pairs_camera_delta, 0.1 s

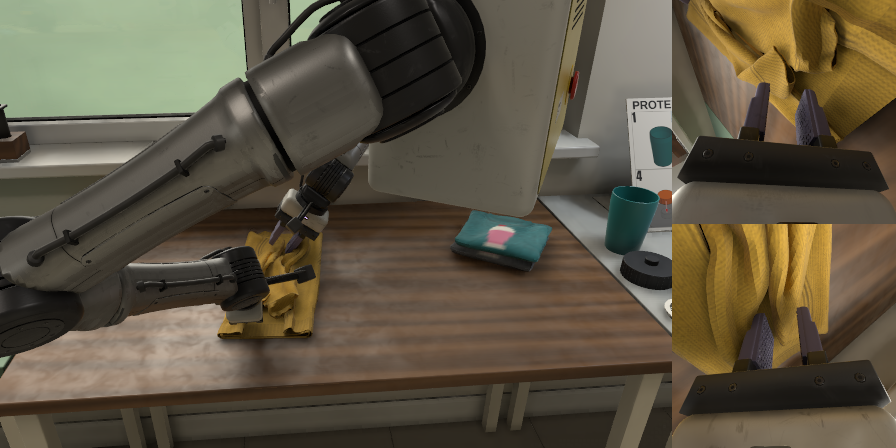R -111 35 1133, -57 72 40, -82 -52 -24, 28. L -150 130 936, -7 31 95, 8 95 -30, 30. Base. Camera 584, -1 -89 -46

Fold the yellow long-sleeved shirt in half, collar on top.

R: position x=+2 y=-2 z=-1 rotation rx=+0.0 ry=+0.1 rz=-0.1 | L: position x=+0 y=-1 z=-4 | base forward=+0 left=+0 turn_left=+0.0
